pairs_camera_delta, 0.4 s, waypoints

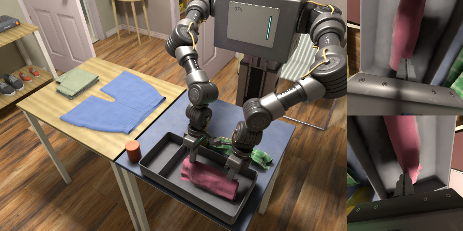R 77 171 1063, -6 86 51, -56 39 -73, 2. L 211 227 985, -16 81 56, 55 -39 73, 2. Camera 913, -7 -74 -67

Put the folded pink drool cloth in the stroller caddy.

R: position x=+23 y=+9 z=+49 rotation rx=+4.4 ry=+1.4 rz=-2.2 grip=-2 | L: position x=+25 y=+9 z=+50 rotation rx=+3.8 ry=+2.0 rz=-2.5 grip=-1
